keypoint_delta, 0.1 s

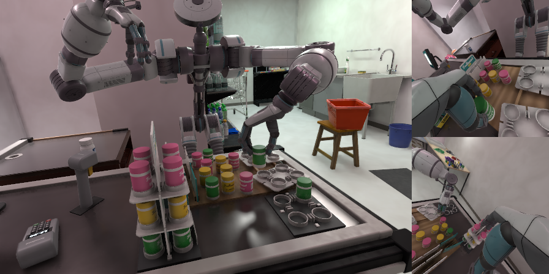R -224 -19 799, 0 100 0, 58 0 -81, 119, tips 21 -14 152, 30 130 154, 6 130 155. L 164 306 749, -1 100 1, 92 1 -38, 38, tips 21 -29 153, 30 -88 155, 6 -87 155. Camera 469, -2 31 95, 100 7 0

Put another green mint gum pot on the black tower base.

R500500500t500500500i500500500m500500500 L532511445487500508512500491t501489498i500508499m500504499
